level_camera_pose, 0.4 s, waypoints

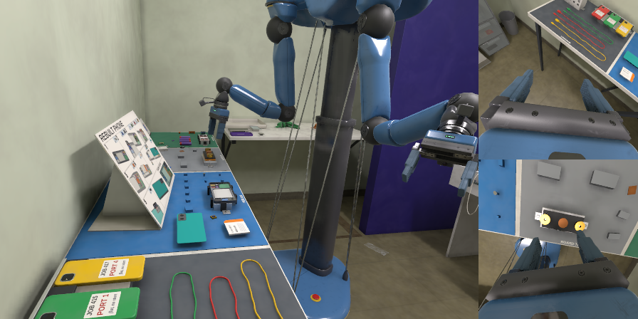R -99 304 1373, -16 98 -6, -54 -3 84, 70. L 423 215 602, -54 64 -54, -71 0 70, 94. Base. Camera 438, 1 29 96, 100 -4 0
R475576593484598494446497584070 L606554401446564446429500570094 B500500500

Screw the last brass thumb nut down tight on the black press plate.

R475576593484598494446496584070 L606554400
